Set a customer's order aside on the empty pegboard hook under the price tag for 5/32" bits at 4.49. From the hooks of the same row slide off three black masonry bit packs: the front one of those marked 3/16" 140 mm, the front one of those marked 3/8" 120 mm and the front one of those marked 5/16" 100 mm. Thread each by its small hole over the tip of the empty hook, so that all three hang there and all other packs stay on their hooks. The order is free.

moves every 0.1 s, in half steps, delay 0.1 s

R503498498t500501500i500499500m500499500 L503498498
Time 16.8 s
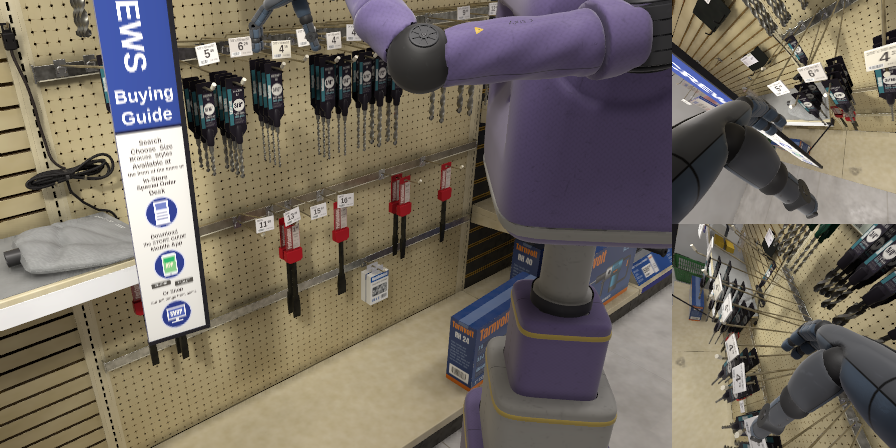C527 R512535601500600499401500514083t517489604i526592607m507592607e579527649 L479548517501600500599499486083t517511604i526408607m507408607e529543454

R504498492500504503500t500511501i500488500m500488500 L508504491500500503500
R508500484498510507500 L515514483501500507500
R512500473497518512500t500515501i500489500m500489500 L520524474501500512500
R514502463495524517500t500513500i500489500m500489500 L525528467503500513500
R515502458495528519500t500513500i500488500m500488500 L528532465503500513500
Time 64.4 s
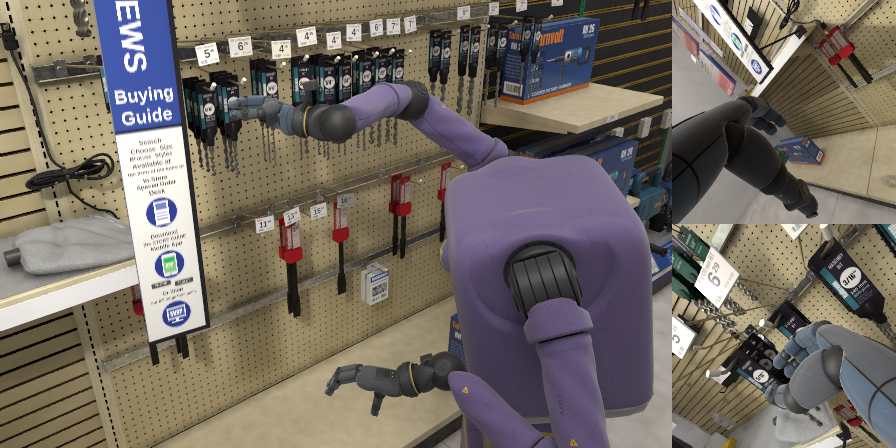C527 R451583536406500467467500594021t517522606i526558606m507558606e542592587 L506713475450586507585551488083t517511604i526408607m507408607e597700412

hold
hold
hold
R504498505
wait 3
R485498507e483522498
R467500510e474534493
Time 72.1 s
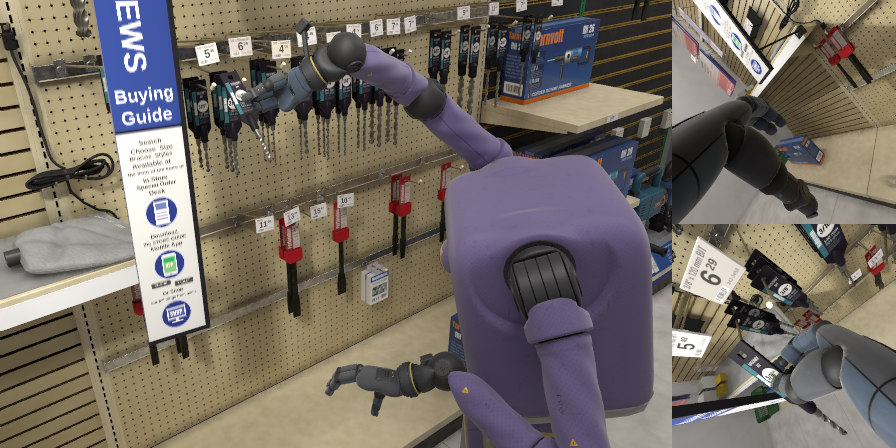C527 R460573524414514451473569567000t517534605i526547606m507547606e549586576 L506713475450586507585551488083t517511604i526408607m507408607e597700413

R561492561
R571490574
R574490577
R575492576
R574492577
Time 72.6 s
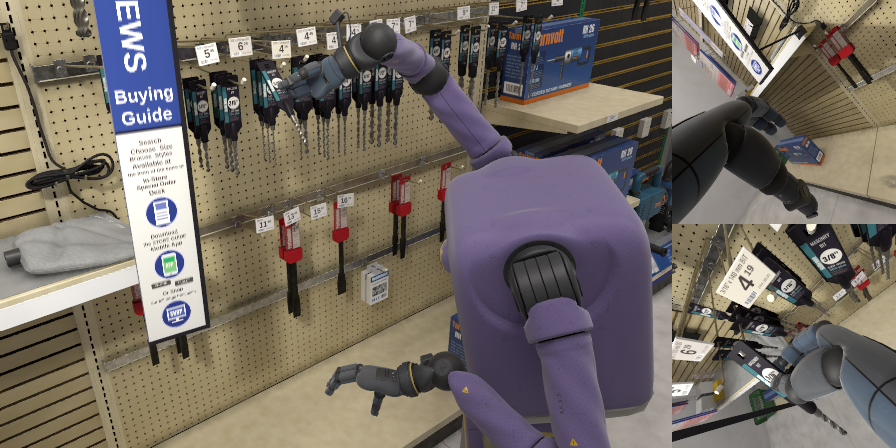C527 R478571543414514450472569567000t517534605i526547606m507547606e557580604 L506713475450586507585551488083t517511604i526408607m507408607e597700412

R571490574
R567490569500500497500
R557492562e520518564
R543494555e508522552
R528498545
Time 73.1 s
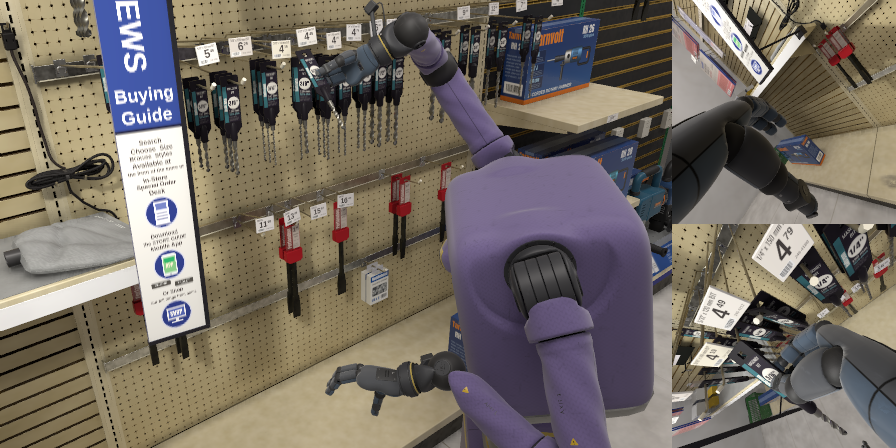C527 R494570561414514450473569567000t517534605i526547606m507547606e564583623 L506713475450586507585551488083t517511604i526408607m507408607e597700413

R516496530
R508496517
hold
hold
hold
hold
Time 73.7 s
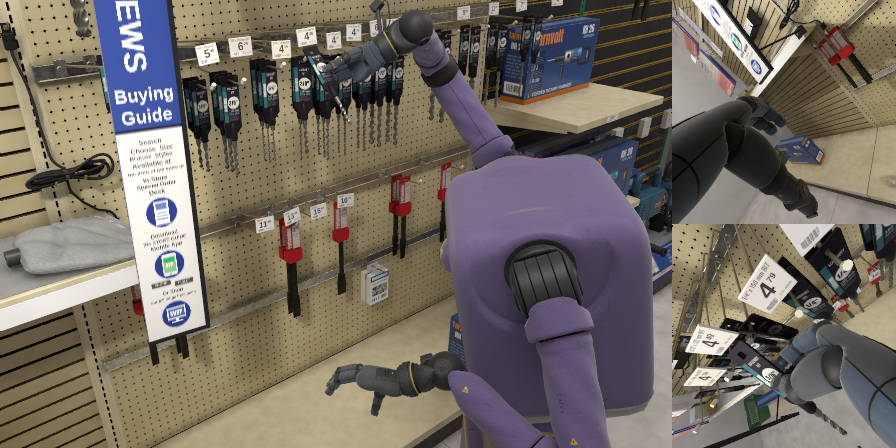C527 R496569565414515450473569567000t517534605i526547606m507547606e566584627 L506713475450586507585551488083t517511604i526408607m507408607e597700413

hold
R502496499
hold
R502498499
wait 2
R498502507
R494506512500500503500
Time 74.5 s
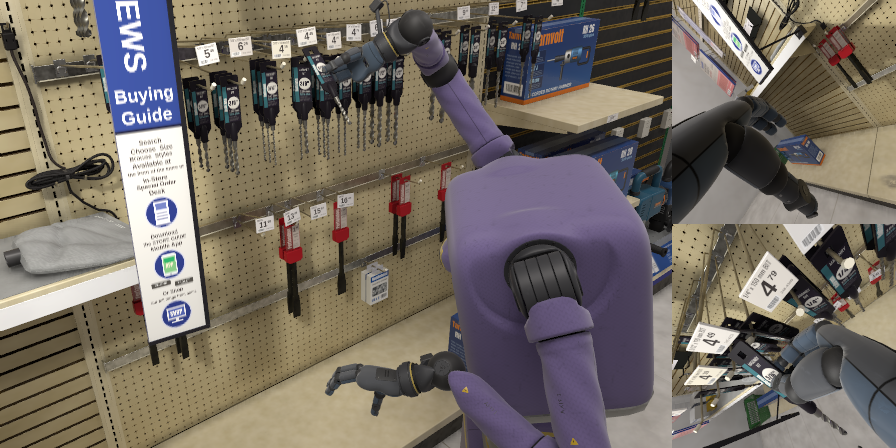C527 R495570565414515450473569567000t517534605i526547606m507547606e565584627 L506713475450586507585551488083t517511604i526408607m507408607e597700413

R493506513
R496506511
R498504507
R501502504t504527486
R501502504
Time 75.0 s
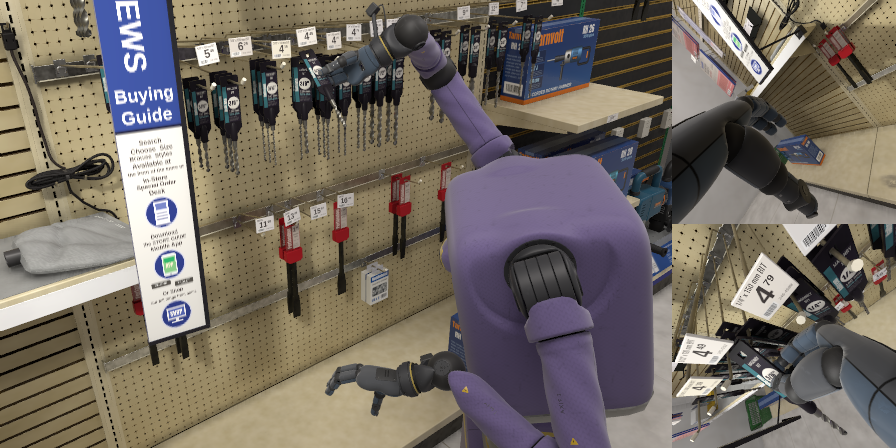C527 R493572567414514450472569567000t517534605i526547606m507547606e565586629 L506713475450586507585551488083t517511604i526408607m507408607e597700413

R501502504
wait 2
R503498500
hold
R501498502
R500502503
R498506507
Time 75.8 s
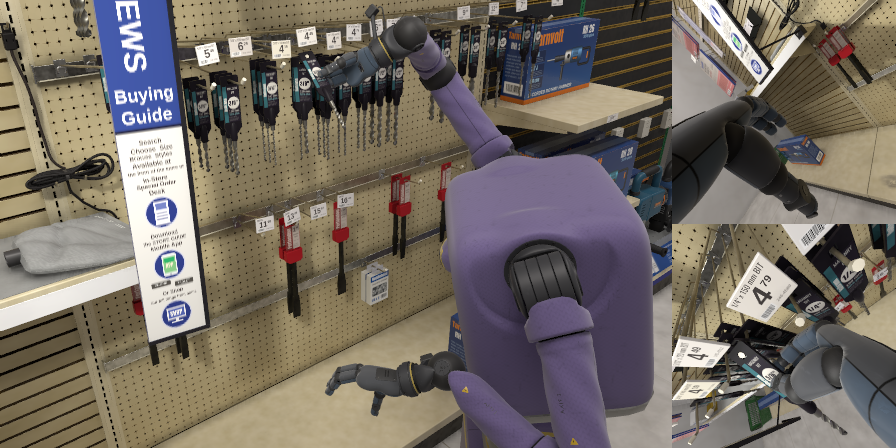C527 R493572568414514450472569567000t517534605i526547606m507547606e565587630 L506713475450586507585551488083t517511604i526408607m507408607e597700413

R496508508
R495508509
R495508509511504501500
R494508512522510505500
R495506509529516508500
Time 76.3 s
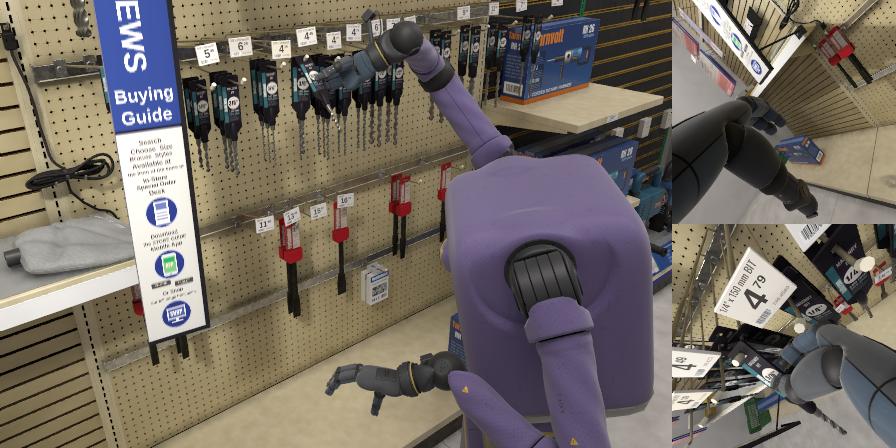C527 R490576571413515453473565571000t517534605i526547606m507547606e565587630 L506713475450586507585551488083t517511604i526408607m507408607e597700413

R496504508531520506500
R498502507531522506500
R499500506529520508500
R497502505529520508500
R495502507529522510500
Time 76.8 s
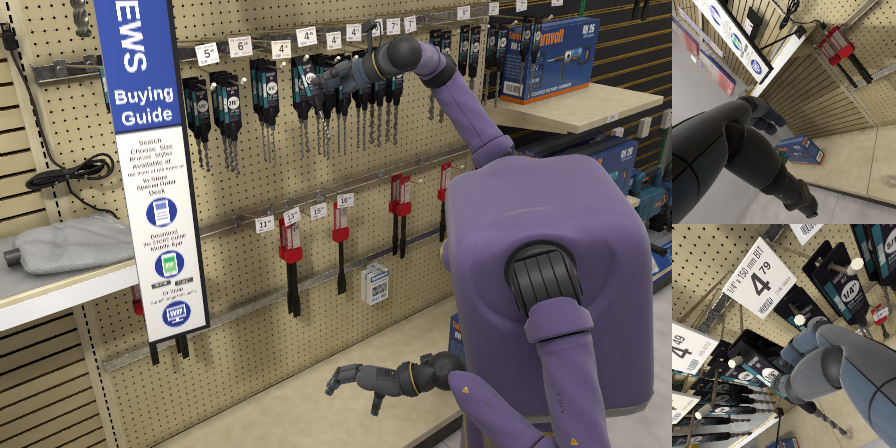C527 R489577573405520474484541590000t517534605i526547606m507547606e564583623 L506713475450586507585551488083t517511604i526408607m507408607e597700413

R495502507527522512500
R495502507527520512500
R496502508527520515500
R495502509526520517500e495490471
R493502511526518517500
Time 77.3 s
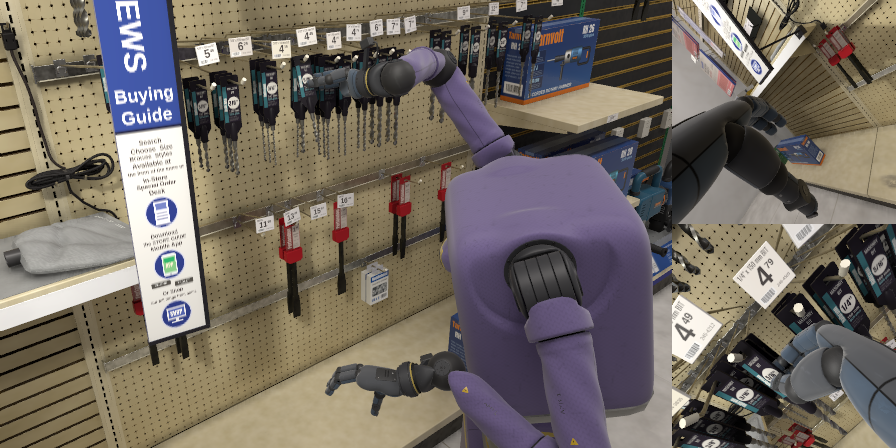C527 R486579576401511498500515599000t517534605i526546606m507547606e563580616 L506713475450586507585551488083t517511604i526408607m507408607e597700413

R493502511525516516500t503521491i500485492m500492496
R495500507516510510500t501507498i500495498m500497499
Rt500499500i500501500m500501500
R503498500t500497500i500503500m500503500
Rt500496500i500505500m500505500
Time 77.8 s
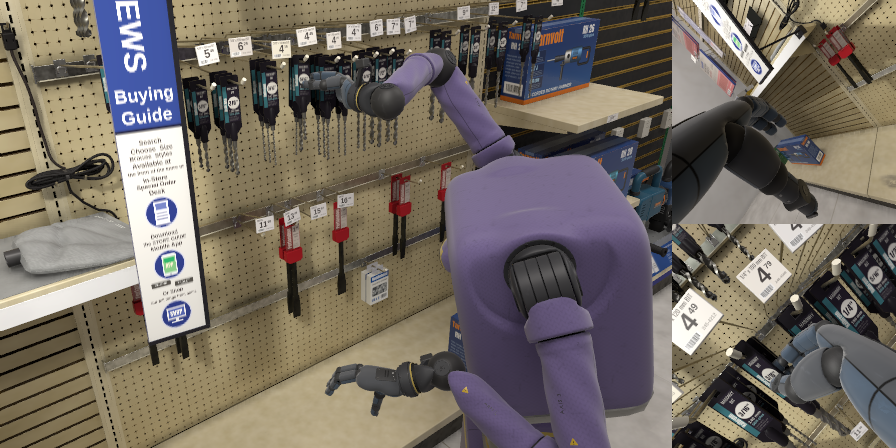C527 R484579577400501508508501600000t517532606i526548607m507548607e562579613 L506713475450586507585551488083t517511604i526408607m507408607e597700413

Rt500489499i500512499m500509499
Rt500491500i500510500m500509500
Ri500506500
Rt500498500
R503498500
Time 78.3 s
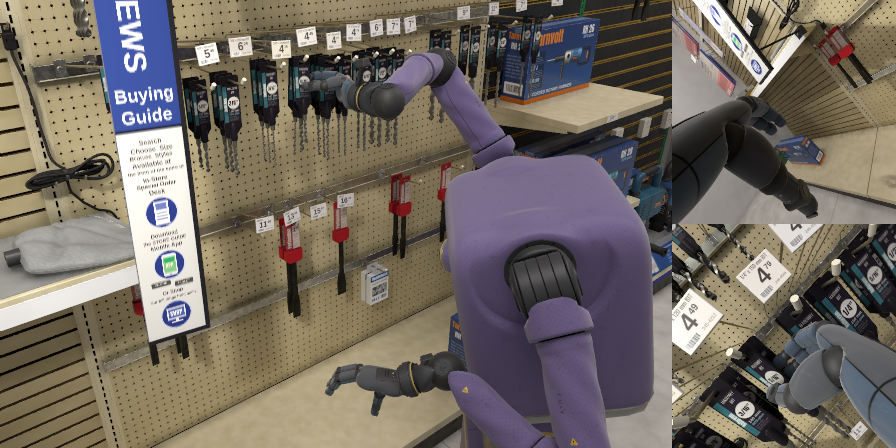C527 R484579577400502508508501600021t517522606i526558606m507558606e562579613 L506713475450586507585551488083t517511604i526408607m507408607e597700413

R506498498
R509498495
R515496493
R522496493
R528496490
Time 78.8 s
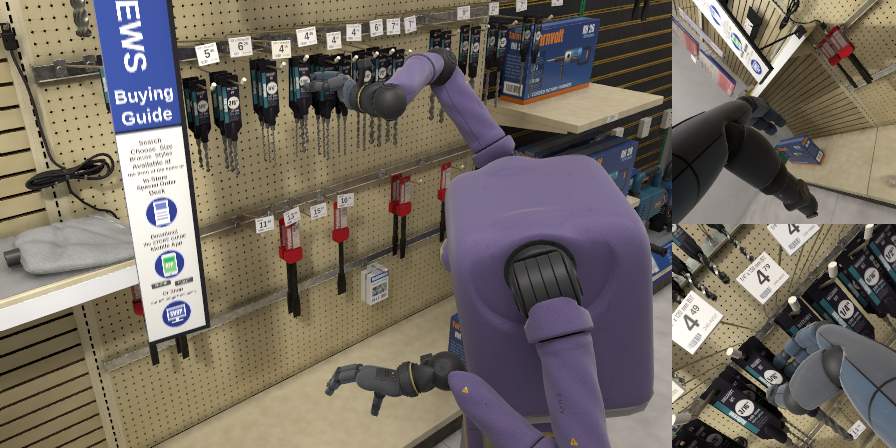C527 R486579576400502508508501600021t517522605i526559606m507559606e563578612 L506713475450586507585551488083t517511604i526408607m507408607e597700413

R524494489
R511488479
R499486476
R487486487
R482488504
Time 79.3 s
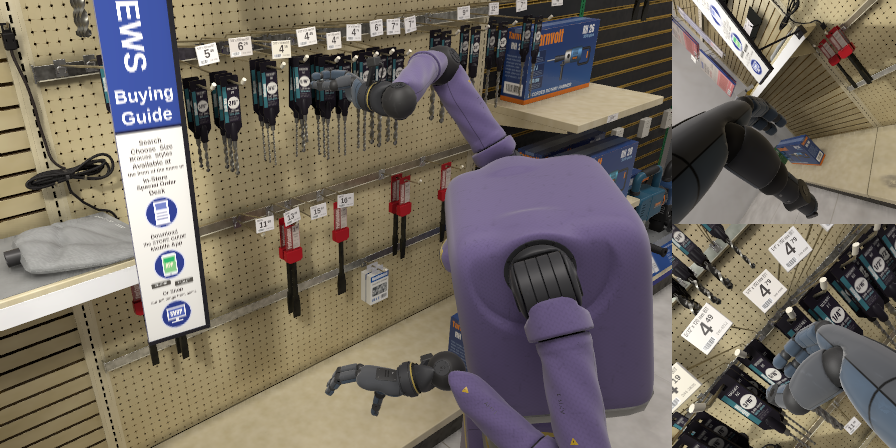C527 R489577571400502508508501600021t517522605i526559606m507559606e562577608 L506713475450586507585551488083t517511604i526408607m507408607e597700413

R484492515
R492496512t500490500i500509500m500509500
R507502492t500480500i500519500m500517500
R521510468m500517500
R533516448i500511500m500511500
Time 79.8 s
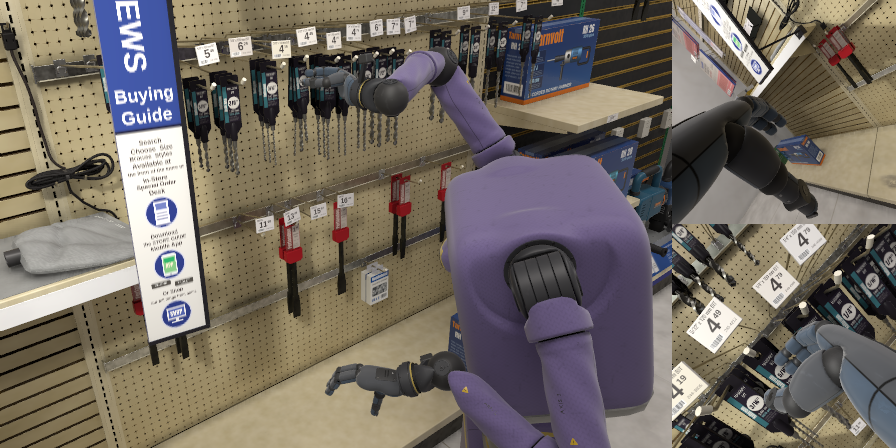C527 R487577571400502508508501600046t517510606i526571607m507571607e561577607 L506713475450586507585551488083t517511604i526408607m507408607e597700413

R538518439
R540518435
R537518440e505488445
R531516452e515484448
R524508466e513488462
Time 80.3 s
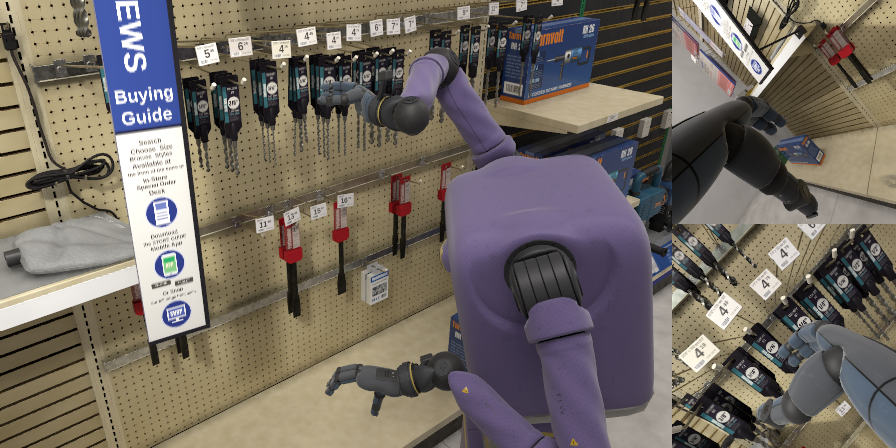C527 R496582555400502508508501600060t517502605i526578607m507578607e562575594 L506713475450586507585551488083t517511604i526408607m507408607e597700413

R513502484498500501500e504496482
hold
R502500503500500500500
R502498503
hold
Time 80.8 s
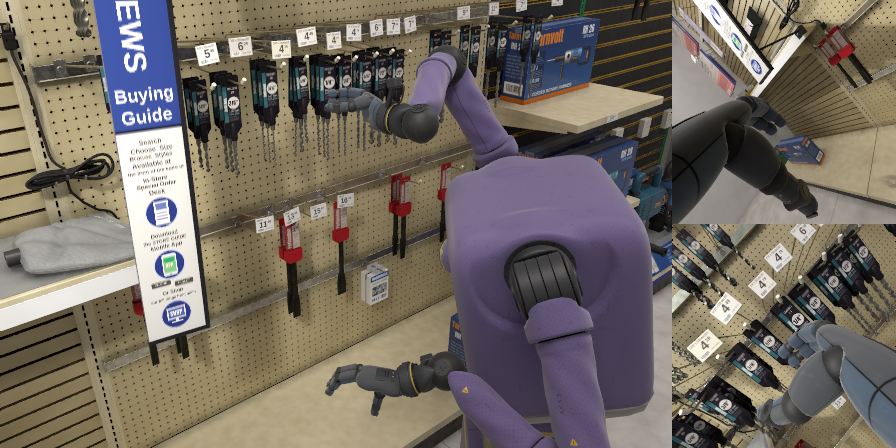C527 R498584552400501508508501600060t517502605i526578607m507578607e563574591 L506713475450586507585551488083t517511604i526408607m507408607e597700413

hold
hold
hold
hold
hold
